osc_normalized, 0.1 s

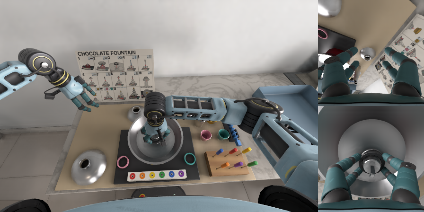R 354 0 108, 0 0 -100, -30 95 1, 44, tips 19 -28 130, 19 32 131, -19 32 131, -19 -28 130. L 484 279 208, 11 -24 -97, 91 42 0, 58, tips 19 38 131, 19 -37 131, -19 -37 131, -19 37 131. Base. Head -3 54. Camera 126 -2 644, 59 -3 -81, -5 -100 0

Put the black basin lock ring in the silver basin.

[0.000, 0.000, 0.005, 0.007, 0.003, -0.004, 0.48, 0.000, 0.000, 0.000, 0.000, 0.000, 0.000, 0.000, 0.002, 0.006, 0.000, 0.006, 0.000, 0.000, 0.000, 0.000, 0.000, 0.000, 0.000, -0.05, 0.000, 0.000, 0.000, 0.000, 0.000, 0.000, 0.000, 0.000, 0.000, 0.000, 0.000, 0.000, 0.000, 0.000, 0.000, 0.000, 0.000]
